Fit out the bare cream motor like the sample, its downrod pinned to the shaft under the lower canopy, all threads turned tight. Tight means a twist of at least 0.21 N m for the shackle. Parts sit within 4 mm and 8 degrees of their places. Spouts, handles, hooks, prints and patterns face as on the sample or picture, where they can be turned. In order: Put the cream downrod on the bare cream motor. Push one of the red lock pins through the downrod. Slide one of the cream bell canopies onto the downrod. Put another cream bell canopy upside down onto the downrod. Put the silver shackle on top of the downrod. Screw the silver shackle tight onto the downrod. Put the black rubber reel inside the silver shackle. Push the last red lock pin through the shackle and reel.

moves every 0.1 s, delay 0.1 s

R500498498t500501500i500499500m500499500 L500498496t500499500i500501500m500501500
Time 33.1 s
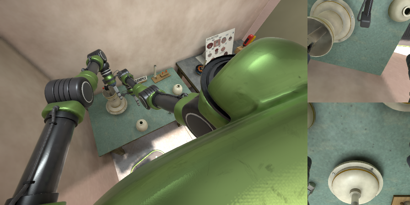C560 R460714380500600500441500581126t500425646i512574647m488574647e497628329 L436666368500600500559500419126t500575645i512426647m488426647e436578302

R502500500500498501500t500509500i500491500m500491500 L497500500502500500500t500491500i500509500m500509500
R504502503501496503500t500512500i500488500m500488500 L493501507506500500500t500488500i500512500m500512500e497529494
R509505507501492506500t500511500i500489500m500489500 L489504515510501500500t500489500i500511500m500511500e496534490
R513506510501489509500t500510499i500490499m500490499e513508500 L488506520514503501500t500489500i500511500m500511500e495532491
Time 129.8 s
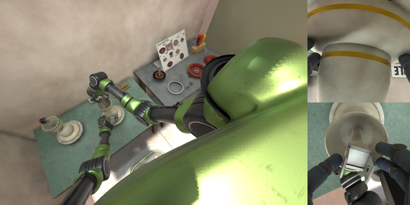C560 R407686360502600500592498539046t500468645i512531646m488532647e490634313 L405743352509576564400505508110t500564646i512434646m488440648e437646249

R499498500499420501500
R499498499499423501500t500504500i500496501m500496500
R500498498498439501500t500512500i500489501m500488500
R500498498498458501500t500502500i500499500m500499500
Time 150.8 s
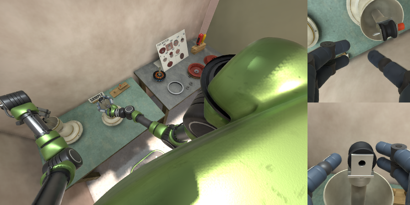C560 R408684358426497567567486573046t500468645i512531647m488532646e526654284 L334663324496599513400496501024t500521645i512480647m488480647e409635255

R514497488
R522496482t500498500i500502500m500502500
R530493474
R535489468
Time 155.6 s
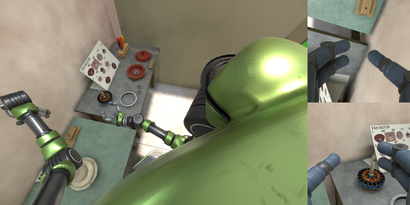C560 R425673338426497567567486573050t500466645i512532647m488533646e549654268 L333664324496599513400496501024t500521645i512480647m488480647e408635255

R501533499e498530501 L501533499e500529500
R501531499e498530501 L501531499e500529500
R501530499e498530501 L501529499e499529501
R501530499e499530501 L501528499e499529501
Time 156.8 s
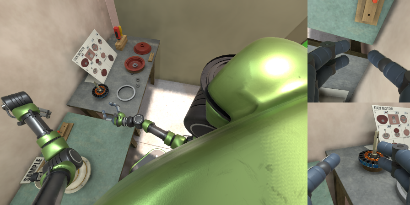C560 R425674338426497567567486573050t500466645i512532647m488533646e549653268 L333665324496599513400496501024t500521645i512480647m488480647e409634255

R501518499e500525500 L501517499e498523502
hold
hold
hold
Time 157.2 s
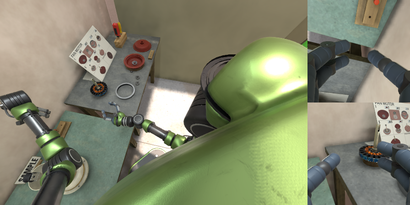C560 R425673338426497567567486573050t500466645i512532647m488533646e550653268 L333663324496599513400496501024t500521645i512480647m488480647e408634255

hold
L499507497499500500500
L497515494498500500500
L495526490497500499500
L493535487496500499500
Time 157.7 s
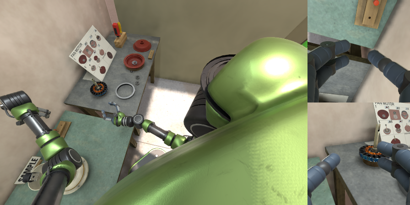C560 R425673338426497567567486573050t500466645i512532647m488533646e549654268 L333665324496599512400496501024t500521645i512480647m488480647e408634255

L491545484494500499500
L489552481493500499500
L484554480493500499500
L479553479494501498500
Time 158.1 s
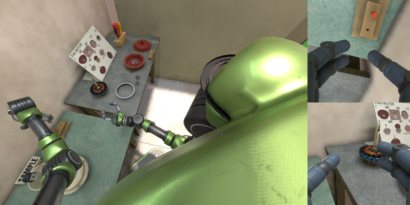C560 R425673338426497567567486573050t500466645i512532647m488533646e549654268 L330679319498600506400497501024t500521645i512480647m488480647e407635253

L475548483495501498500
L475543487
L480537492498501499500
L488531495
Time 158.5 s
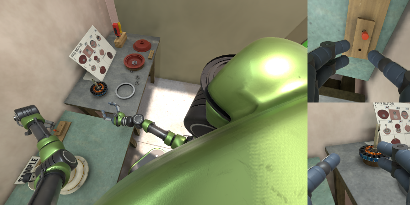C560 R425673338426497567567486573050t500466645i512532647m488533646e550654268 L323693314500600501400500502024t500521645i512480647m488480647e403632254

L495520497
hold
hold
hold
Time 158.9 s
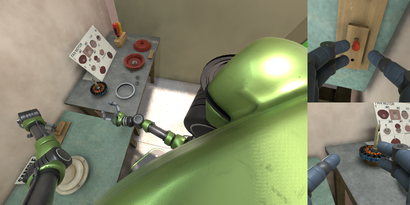C560 R425673338426497567567486573050t500466645i512532647m488533646e550654268 L320701313500600500400500503024t500521645i512480647m488480647e400629255

L501500500
hold
hold
hold
hold
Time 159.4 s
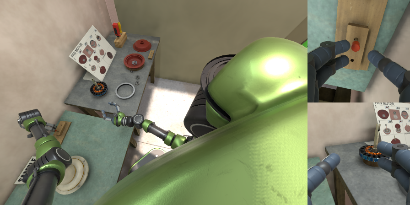C560 R425673338426497567567486573050t500466645i512532647m488533646e550654268 L320701313500600500400500503024t500521645i512480647m488480647e400629255

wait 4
L502507500
L502514501t500496500i500505500m500505500
L502519501501500500500t500495500i500506500m500506500
L501517501i500506500
L501512500t500495500i500506499m500506499
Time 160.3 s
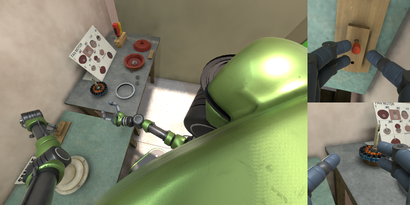C560 R425673338426497567567486573050t500466645i512532647m488533646e550654268 L320705314500600500400500503016t500517645i512484647m488484647e399628256

Lt500495500i500506500m500506500
L501501499t500495500i500506500m500505500
Lt500495500i500505500m500505500
Lt500501500i500506500m500506500
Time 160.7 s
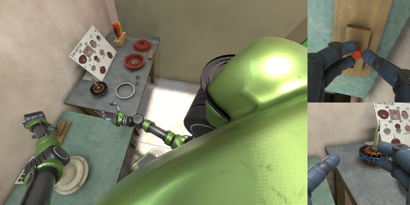C560 R425673338426497567567486573050t500466645i512532647m488533646e550654268 L320708314500600501400500503006t500513645i512490647m488489647e399627256

Lt500498499i500503499m500502499
Lt500492496i500506497m500505497
Lt500486494i500508496m500507496
Lt500486494i500509496m500508496
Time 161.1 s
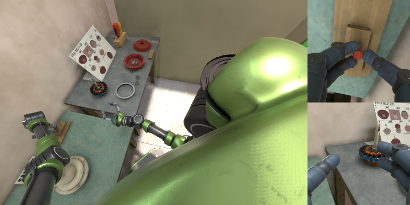C560 R425673338426497567567486573050t500466645i512532647m488533646e550654268 L320708314500600501400500503003t500512645i512492647m488491646e399627256

Li500509496
Lm500509496
R498498498499499499500 L501495499
R493497495498498497500 L501487499
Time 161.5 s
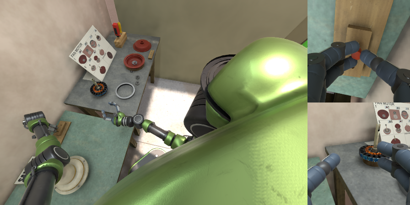C560 R425673338426497567567486573050t500466645i512532647m488533646e550654268 L320708314500600501400500503001t500510645i512492647m488491646e399627256

R484493491496496494500 L501478499
R473489487494493491500 L502472499500502502500
R464486485492489488500 L505473497501504504500
R458485485490485486500 L511480494501508508500
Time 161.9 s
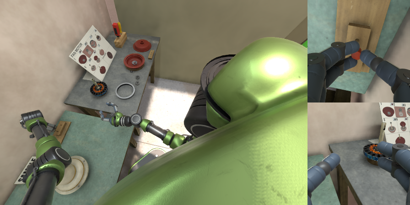C560 R419671336423504564562485577050t500466645i512532647m488533646e546654271 L320702314499600501400499504001t500510645i512492647m488491646e401631254

R456486485489482485500 L516488489502511512500
R458486485489481484500 L521494483502514517500
R460487484490480484500 L525497477501514520500
R463486482490479484500 L527497471500514523500
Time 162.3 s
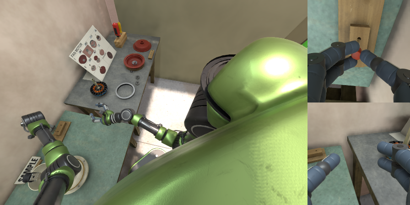C560 R405667331415522547545486588050t500466645i512532647m488533646e534655278 L324698310487599504402487515001t500510644i512492647m488491646e413642244

R465485480490479484500 L528496467499512524500
R465483478490480483500 L528496463498510525500
R465481475489483481500 L527497461496508526500
R463479471489486479500 L526499461495506527500
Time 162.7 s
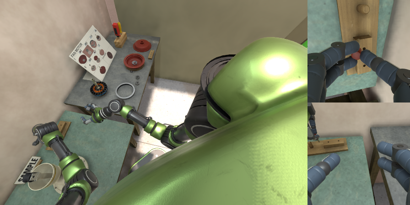C560 R395664325412538528526490596050t500466645i512532647m488533646e523654284 L330697302467594506409466526001t500510644i512492647m488491646e426650233

R462476467489489477500 L526503463494505527500
R461474461490492476500 L527508467493506526500
R461470455490493475500 L530515473492508525500
R463466448491493475500 L535521481490510524500
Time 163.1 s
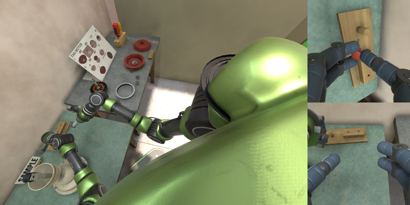C560 R382657314422562509511498599050t500466645i512532647m488533646e500646293 L338698289440580504426442534001t500510644i512492647m488491646e444655216

R466463443492492475500 L541524487490510523500
R470462439494489476500 L546520493490509524500
R475462437496487477500 L550511495492506525500
R480463434497485477500 L552496495496501526500
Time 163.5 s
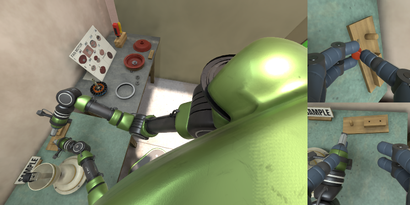C560 R371647298441581497502505600050t500466645i512532647m488533646e479633293 L349705285422563503445430547001t500510644i512492647m488491646e451655207

R485465431498486477500 L553482492499497526500
R490467428500489475500 L555471486502493525500
R495470426503493475500 L557465480504491524500
R500473424505498474500 L559460475506490521500
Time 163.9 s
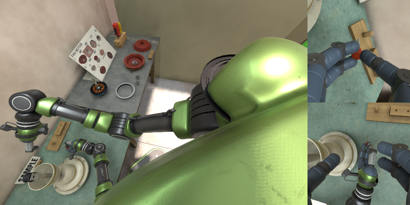C560 R366637277464593488490509599050t500466645i512532647m488533646e462617287 L365700282408540500464419546001t500510644i512492647m488491646e452654200

R505478426507501475500 L560458471507492519500
R509485430508504477500 L560457469508494517500
R511495440508504481500 L558455468508497516500
R510506455507504486500 L556454468508499515500
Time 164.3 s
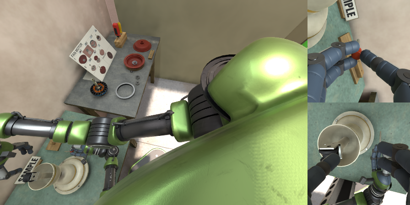C560 R367632255490599495493505600050t500466645i512532647m488533646e453603275 L383687273402521496479410537001t500510644i512492647m488491646e449653191

R508512471505503491500 L554454469507499513500
R505511485 L550455470506499513500
L545459473505499511500
R502502498 L538466476505498509500
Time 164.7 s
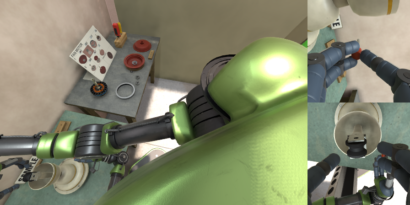C560 R369635246500600500496500600050t500466645i512532647m488533646e451600270 L398673264400508497492405530001t500510644i512492647m488491646e442650182

L529475481504498507500
L518485487
hold
hold
